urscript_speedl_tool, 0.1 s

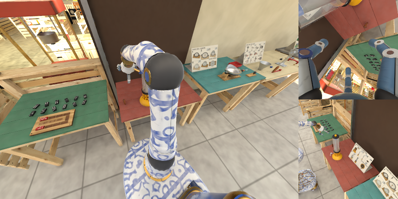R -158 416 635, -22 81 54, -77 20 -61, 112, tips 0 -64 147, 56 32 147, -55 32 147. Base. Camera 873, 0 74 67, 100 0 0

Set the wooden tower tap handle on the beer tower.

speedl(in_tool([0.015, 0.063, 0.196, 0.00, -0.06, 0.33]), a=5)
rq_move(55)
set_thumb([0.000, 0.000, 0.000])
set_index([0.000, 0.000, 0.000])
set_middle([0.000, 0.000, 0.000])
set_base([0.000, 0.000, 0.00])
